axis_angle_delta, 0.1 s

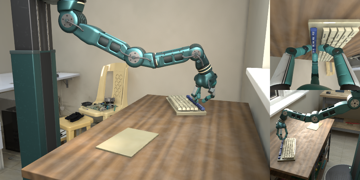R 686 15 66, -9 45 -89, -91 32 26, 21, tips 0 -19 152, 16 9 152, -16 9 153. Base. Camera 477 -1100 319, -9 98 -19, 100 9 0

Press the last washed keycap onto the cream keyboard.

position: -0.1 -0.4 2.9; rotation: 0.25 0.84 -0.49 3.1; gripper: 3.3; thumb: 0.0 -0.7 0.0; index: 0.7 0.4 0.0; middle: -0.7 0.4 0.0
base: 0.0 0.0 0.0
